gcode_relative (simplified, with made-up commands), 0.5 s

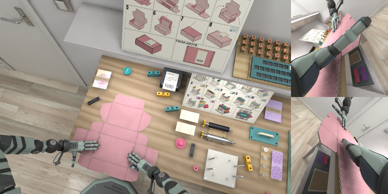R 396 -135 751, 5 21 -98, 29 93 22, 26, tips 47 87 63, 23 121 81, 4 130 83, -15 122 81. L 372 194 750, 10 -19 -98, -43 87 -22, 81, tips 103 -4 28, 23 -122 80, 4 -131 82, -15 -123 80. Base. Camera 363 -197 1980, 33 14 -94, 35 -94 -1

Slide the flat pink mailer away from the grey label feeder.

T1 G91 G1 X-0.8 Y0.4 Z-2.4 A0.0 B0.0 C0.0 S24.4
T1 M100 (index) -0.4 -1.3 -0.4
T1 M100 (middle) -0.3 -1.1 1.6
T2 G91 G1 X-0.2 Y0.2 Z-2.6 A-0.4 B0.0 C0.0 S80.6
T2 M100 (index) 1.3 -5.0 -8.3
T2 M100 (middle) 2.7 2.5 3.6
T2 M100 (ring) 1.5 1.3 0.9
